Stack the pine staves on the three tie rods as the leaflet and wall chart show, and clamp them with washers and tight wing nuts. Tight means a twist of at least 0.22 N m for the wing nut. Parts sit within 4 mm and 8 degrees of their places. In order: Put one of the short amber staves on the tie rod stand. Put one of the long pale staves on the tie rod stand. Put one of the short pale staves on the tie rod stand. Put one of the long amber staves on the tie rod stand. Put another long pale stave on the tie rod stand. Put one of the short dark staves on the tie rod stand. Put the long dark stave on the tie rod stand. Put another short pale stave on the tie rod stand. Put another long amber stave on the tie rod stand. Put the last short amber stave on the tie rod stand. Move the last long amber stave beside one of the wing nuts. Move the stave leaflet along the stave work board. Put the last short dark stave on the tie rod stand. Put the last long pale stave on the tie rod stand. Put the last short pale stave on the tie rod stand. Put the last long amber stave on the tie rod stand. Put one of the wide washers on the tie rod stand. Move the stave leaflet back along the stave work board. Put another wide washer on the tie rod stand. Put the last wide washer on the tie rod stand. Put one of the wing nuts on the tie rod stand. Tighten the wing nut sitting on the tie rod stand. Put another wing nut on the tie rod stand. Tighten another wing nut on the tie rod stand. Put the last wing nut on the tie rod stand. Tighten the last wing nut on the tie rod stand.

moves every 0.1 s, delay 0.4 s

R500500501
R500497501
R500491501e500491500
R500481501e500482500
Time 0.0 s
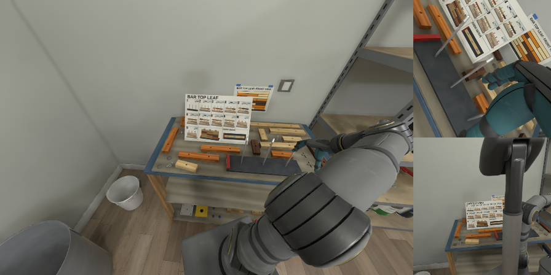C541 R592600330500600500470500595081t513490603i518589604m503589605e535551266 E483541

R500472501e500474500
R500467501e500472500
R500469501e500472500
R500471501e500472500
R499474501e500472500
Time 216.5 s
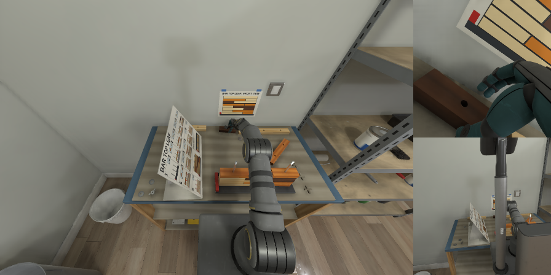C547 R542670428480596521513481597054t512506605i518572605m504573606e545598321 E500547

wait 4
Rt500505500i500494500m500494500
Rt500511500i500489500m500489500
Rt500511500i500488500m500488500
Rt500511500i500488500m500487500
Rt500502499i500498499m500499499
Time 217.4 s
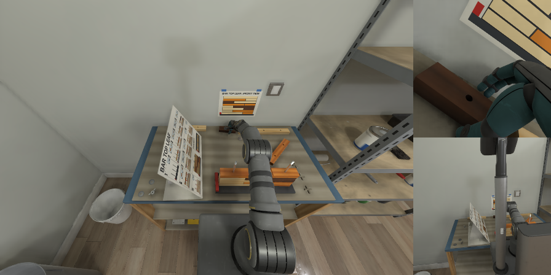C547 R542672428480596521513481597054t512506605i518572605m504573606e545599322 E500547

Rt501511498i500494498m500498498
Rt502521495i499490497m500497497
Rt502523495i499487497m500494498
R500498500t502523494i499486497m500492498
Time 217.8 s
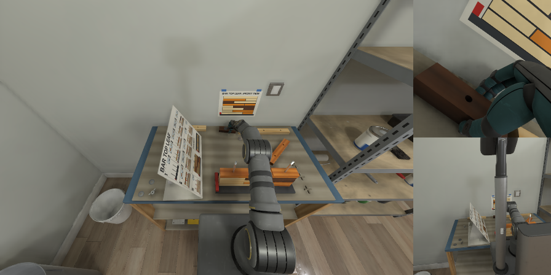C547 R542672428480596521513481597037t512513605i518562606m504562607e545599322 E500547

R500494500t502522495i500485497
R500489500
R500483500
R501479500
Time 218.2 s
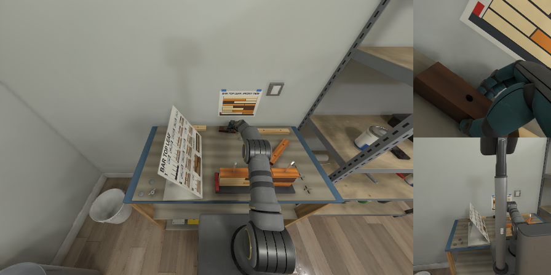C547 R542672428480596521513481597035t513515604i517563605m504563605e545599322 E500547

R501477499
R501480499
R500487499
R500493500
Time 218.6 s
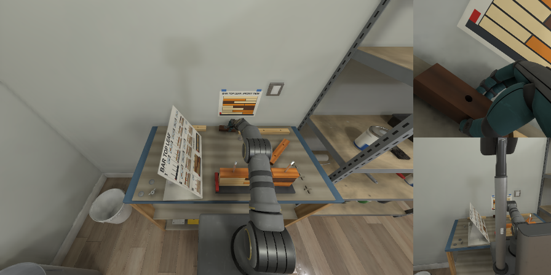C547 R542667428480596521513481597035t513514604i518562605m504562605e545596321 E500547

hold
hold
hold
R501490500
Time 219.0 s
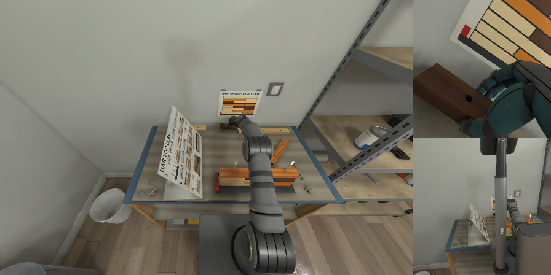C547 R542662428480596521513481597035t513514604i518562605m504562605e544593320 E500547

R501482500
R500481500
hold
hold
hold
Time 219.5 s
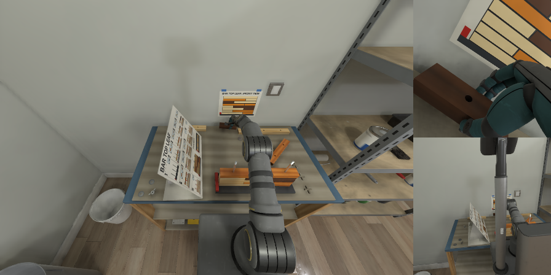C547 R542662428480596521513481597035t513514604i518562605m504562605e544593320 E500547

hold
B500503500
B500514501
B499529501
